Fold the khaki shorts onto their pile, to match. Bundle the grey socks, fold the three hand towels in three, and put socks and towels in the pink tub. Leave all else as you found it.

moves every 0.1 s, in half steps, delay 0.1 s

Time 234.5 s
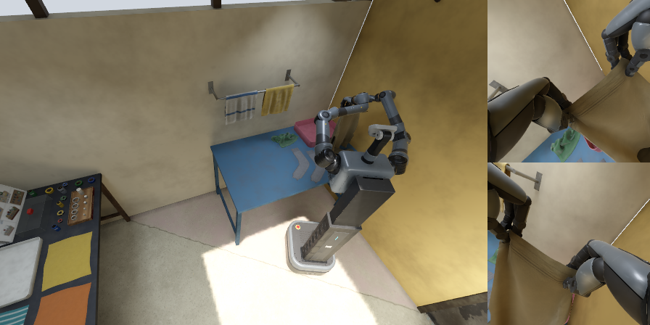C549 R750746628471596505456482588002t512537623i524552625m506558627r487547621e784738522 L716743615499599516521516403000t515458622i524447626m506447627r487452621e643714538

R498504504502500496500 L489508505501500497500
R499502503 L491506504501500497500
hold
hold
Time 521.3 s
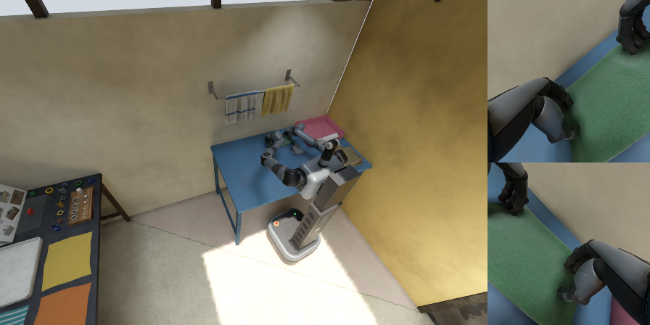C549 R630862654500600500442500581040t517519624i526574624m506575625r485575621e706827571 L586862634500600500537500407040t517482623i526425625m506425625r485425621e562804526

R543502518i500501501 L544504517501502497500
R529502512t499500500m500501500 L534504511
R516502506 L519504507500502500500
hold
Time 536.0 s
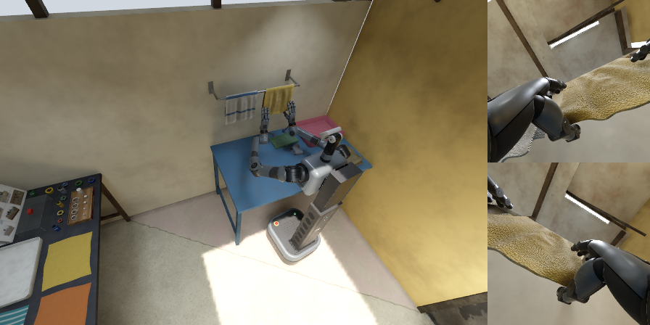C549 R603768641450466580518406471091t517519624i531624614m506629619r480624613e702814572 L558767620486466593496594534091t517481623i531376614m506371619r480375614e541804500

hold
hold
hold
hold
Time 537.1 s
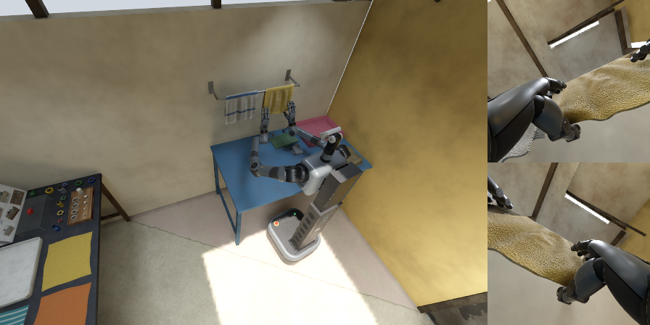C549 R603768641450466580518406471091t517518624i531623615m506628619r480624614e702814572 L558767620486466593496594534090t517481623i531376615m506372619r480376614e541804500

Rt500493500 Lt500506500i498519508r502518505
Rt500496500i499489502m500493501r501492501 Lt500504500i499508502m500507501r501507501
Rt500496500i499492501m500494501r500495500 Lt500504500i499508501m500507501r500505500
Ri499493500m500494500r500496500 Lr500505500
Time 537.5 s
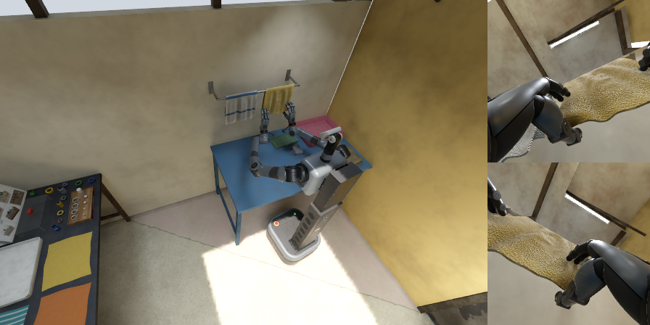C549 R603768641450466580518406471072t517510624i528594625m506602624r483601621e702814572 L558767620486466593496594534073t517489623i529399624m506398624r482398621e541804500

Rt500494500i500495500r500495500 Lt500506500i499506500m500505500r500505500
Ri500495500m500495500r500495500 Li500505500m500505500r500505500
Ri499494500m500495500r500495500 Li500504500m500505500r500505500
Rm500495500r500495500 Li500505500m500505500r500505500
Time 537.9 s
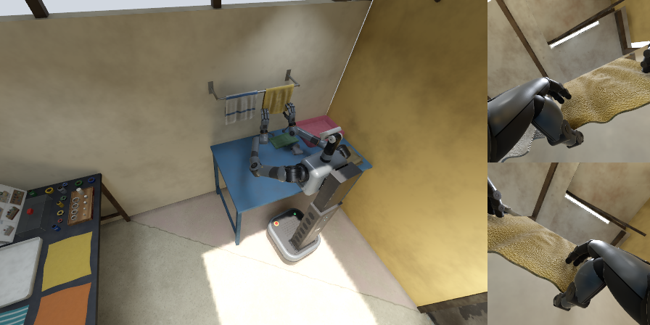C549 R603768641450466580518406471070t517504624i527587625m506595625r483595621e702814572 L558767620486466593496594534071t517494623i528407625m506405625r483405621e541804500

Ri500495500m500495500r500495500 Li500505500m500505500r500505500
Ri499495500m500495500r500495500 Li500505500m500505500r500505500
Ri500495500m500495500r500495500 Li500505500m500505500r500505500
Ri500495500m500495500r500495500 Li500505500m500505500r500505500
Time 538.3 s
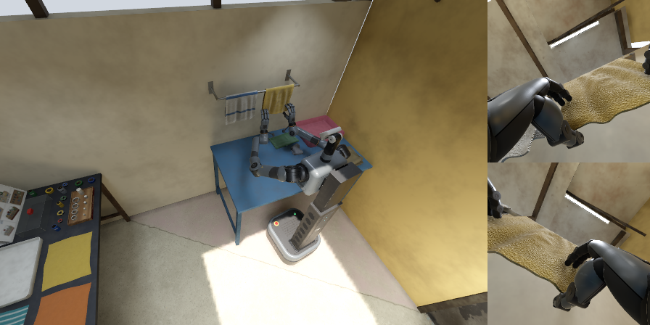C549 R603768641450466580518406471065t517503624i527580625m506588624r484589621e702814572 L558767620486466593496594534066t517495623i527413625m506412625r484411621e541804500

Ri500495500m500495500r500495500 Li500505500m500505500r500505500
Ri500495500m500495500r500495500 Li500505500m500505500r500505500
Ri500495500m500495500r500495500 Li500505500m500505500r500505500
Ri500495500m500495500r500495500 Li500505500m500505500r500505500
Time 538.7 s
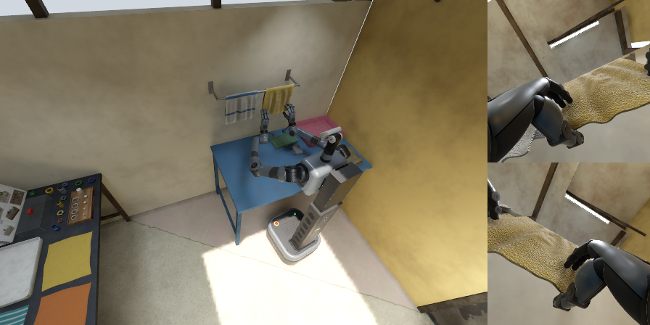C549 R603768641450466580518406471059t517503624i526574625m506582624r484583621e702814572 L558767620486466593496594534060t517495623i527419625m506418625r484417621e541804500

Ri500495500m500495500r500495500 Li500505500m500505500r500505500
Ri500495500m500495500r500495500 Li500505500m500505500r500505500
Ri500495500m500495500r500495500 Li500505500m500505500r500505500
Ri500495500m500495500r500495500 Li500505500m500505500r500505500
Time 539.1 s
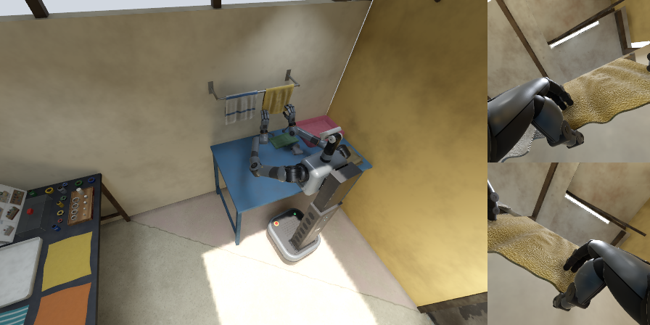C549 R603768641450466580518406471052t517503624i525568625m506576625r485577621e702814572 L558767620486466593496594534054t517495623i526425625m506424625r485423621e541804500

Ri500495500m500495500r500495500 Li500505500m500505500r500505500
Ri500495500m500495500r500495500 Li500505500m500505500r500505500
Ri500495500m500495500r500495500 Li499505500m500505500r500505500
Ri500495500m500495500r500495500 Li499505500m500505500r500505500
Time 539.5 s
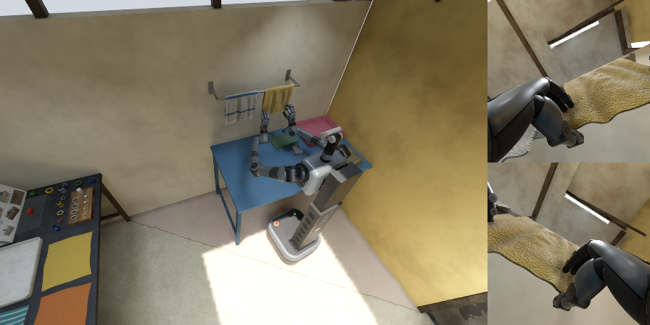C549 R603768641450466580518406471046t517503624i525562625m506570625r485571621e702814572 L558767620486466593496594534047t517495623i525431625m506430625r485429621e541804500

Ri500495500m500495500r500495500 Li499505500m500505500r500505500
Ri500495500m500495500r500495500 Li499506500m500505500r500505500
Ri499495500m500495500r500495500 Li499506500m500505500r500505500
Ri499494500m500495500r500495500 Li499506500m500506500r500505500
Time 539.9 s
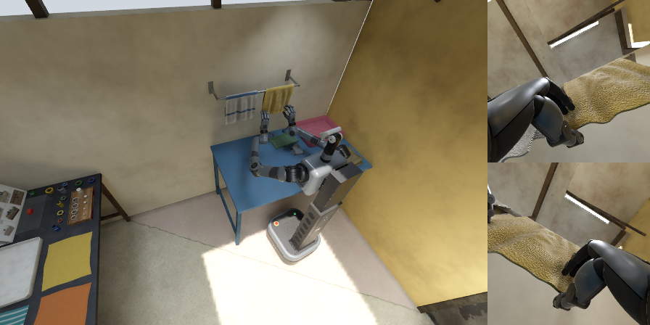C549 R603768641450466580518406471040t517503624i524556625m506564625r486565621e702814572 L558767620486466593496594534041t517495623i525438625m506436625r486436621e541804500

Ri499494500m500495500r500495500 Li499506500m500506500r500505500
Ri499494499m500495500r500495500 Li499506500m500506500r500505500
Rm500495500r500495500 Li499506499m500506499r500505500
Rm500495500r500495500 Li499507499m500506499r500505500
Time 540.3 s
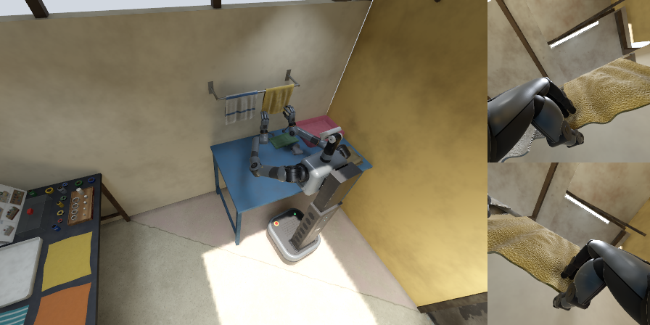C549 R603768641450466580518406471034t517503624i524549624m506558625r486558621e702814572 L558767620486466593496594534034t517495623i524445625m506443625r486442621e541804500

Rm500495500r500495500 Li499506499m500505500r500505500
Rm500495500r500495500 Lm500504500r500505500
Rm500495500r500494500 Lm500505500r500505500
Rt500504500i500499500r501494500 Lt501481499i500505498m500502498r501506500
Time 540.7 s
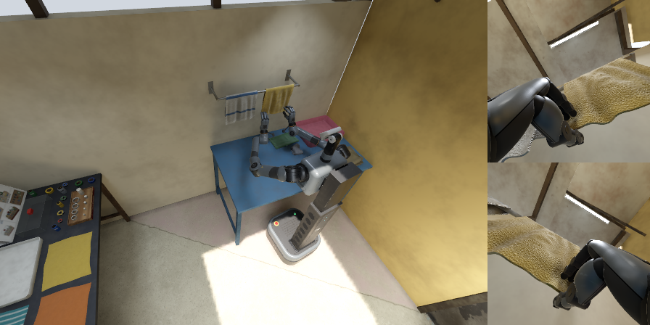C549 R603768641450466580518406471030t517503624i524548624m506552625r487552621e702814572 L558767620486466593496594534028t517495623i524452624m506450625r487448621e541804500

Rt501524498i499490496m500495497 Lt502464495i499513494m500506496
Rt502541492i499482491m500489494 Lt504452487i498521489m500510494
Rt504547486i498479488m500487493 Lt504462486i499518490m500512495
Rt503534487i499486491 Lt504466486m500508497
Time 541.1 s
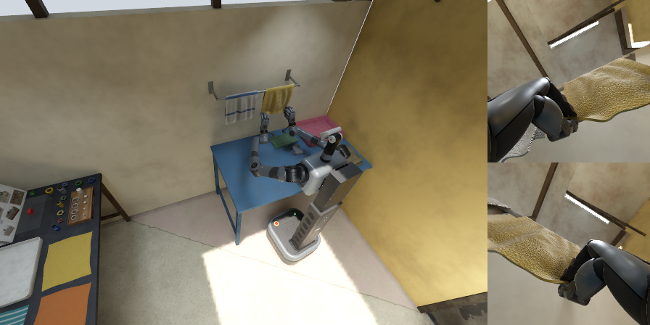C549 R603768641450466580518406471000t517525622i523540621m506543621r487547621e702814572 L558767620486466593496594534000t517472622i523457622m506457620r487453621e541804500

Rt504533487i499485491m500496498 Lt505466486
Rm500496498 Lt505466485
Rt504533487 Lt505466485
Rt504533486 Lt505466484
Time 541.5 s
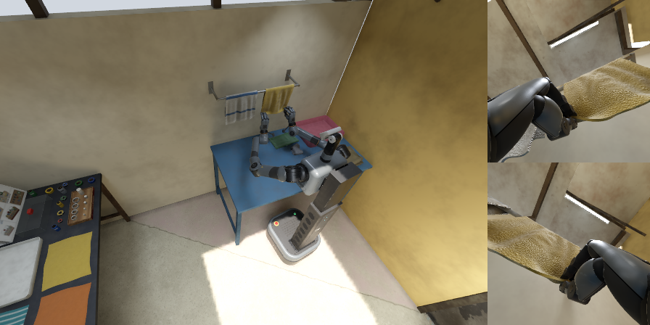C549 R603768641450466580518406471000t517528622i523542622m506541621r487547621e702814572 L558767620486466593496594534000t516470622i523457622m506458622r487453621e541804500

hold
Rt504533486
hold
hold
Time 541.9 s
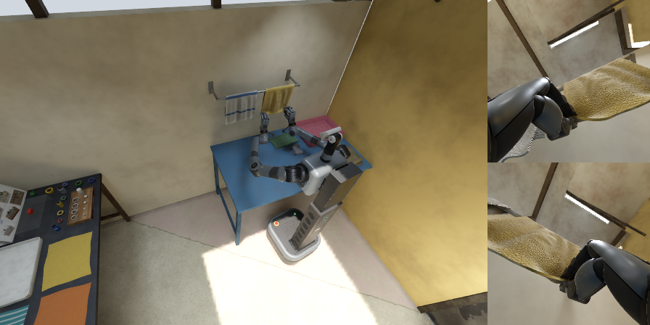C549 R603768641450466580518406471000t517529622i523542622m506541621r487547621e702814572 L558767620486466593496594534000t516470622i523457622m506457622r487453621e541804500

hold
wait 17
R503496491493500497500 L502496492494500499500
R507492478488500493500 L506494480487498499500
R510488465483502489500e525526469 L509490466479498497500
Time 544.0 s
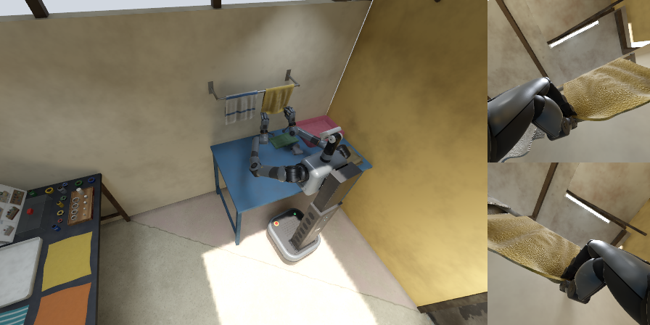C549 R603768641450468580517405473000t517529622i523542622m506541621r487547621e703815572 L558767620486468594496595532000t516469622i523457622m506457622r487453621e540804499

R514484455477502486500 L512486459473500496500e482520443
R514484452474502486500 L512486456472500497500e486522442
R513486454476502485500 L513486458472498497500e492522448
R512486456476502485500 L513486461473498496500e499524455
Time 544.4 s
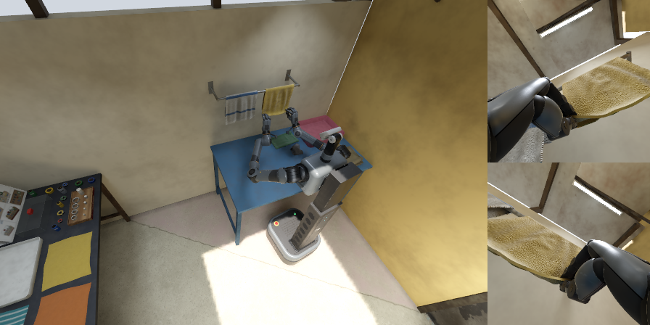C549 R606766632449487585507401489000t517529622i523542622m506541621r487547621e708822563 L561765612485486598498599513000t516469622i523457622m506457622r487453621e536808487

R513484458474502486500 L513486461472498494500e505526461
R513482458475504488500 L510484460472498494500
R512482456477504486500 L510482460473498496500
R510484457476504485500 L511482462472496497500
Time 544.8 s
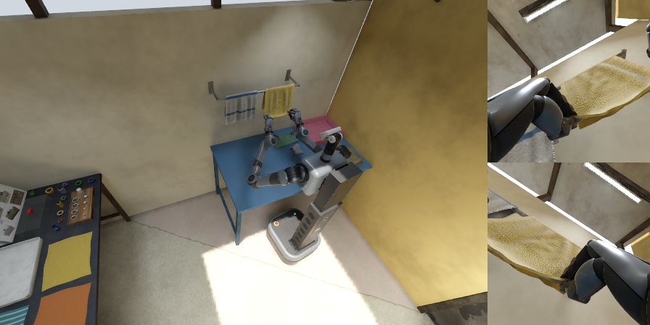C549 R609762623449508586497400508000t516529622i523542622m506541621r487547621e703832551 L563763603483508598502600492000t516469622i523457622m506457622r487453621e537813479

R510486460473504484500 L512484464471496495500
R510486460473502484500 L511484466470496494500
R507484460473502484500 L509484466470496494500
R507484460473504484500 L510484465471498495500
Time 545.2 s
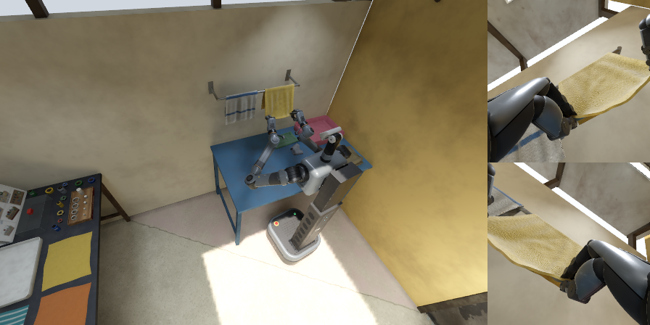C549 R612759614453530583486405526000t516529622i523542622m506541621r487547621e703830555 L566760595482530594507595471000t516469622i523457622m506457622r487453621e531806474

R508484461474504486500e465472542 L510484467471498495500
R508486468478502488500 L507486474476498496500
R506490480485502491500 L507490481483498496500
R503496491 L503496491491498497500
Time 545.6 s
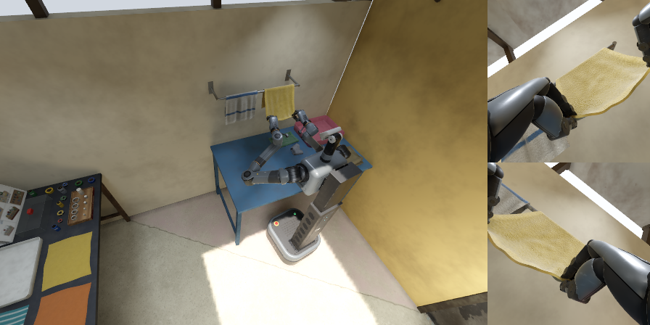C549 R614757605459549577477413544000t516529622i523542622m506541621r487547621e696824563 L568757588482549585510587452000t516469622i523457622m506457622r487453621e525793473

R501498497498500497500 L501498497
R500500500499500498500 L500500500498500501500
hold
hold
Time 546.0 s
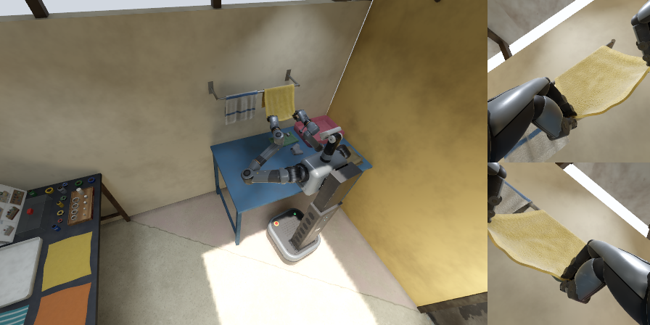C549 R614756604460553575475415547000t516529622i523542622m506541621r487547621e694823565 L568757586482553583512585448000t516469622i523457622m506457622r487453621e524791473

hold
hold
L501498502
hold
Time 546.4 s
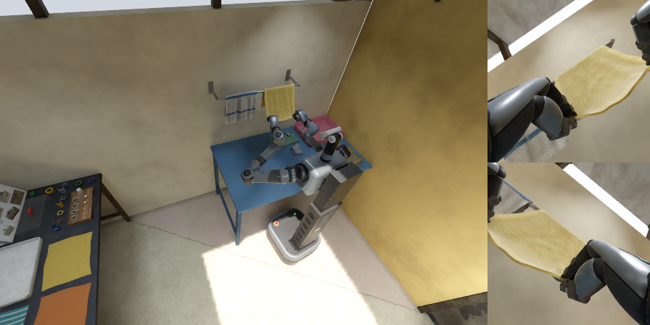C549 R615756604460553575475415547000t516529622i523542622m506541621r487547621e694823565 L568757586482553583511585448000t516469622i523457622m506457622r487453621e524790473

hold
hold
R500496500 L500498500
R500488500e500488500 L500488500e499484498
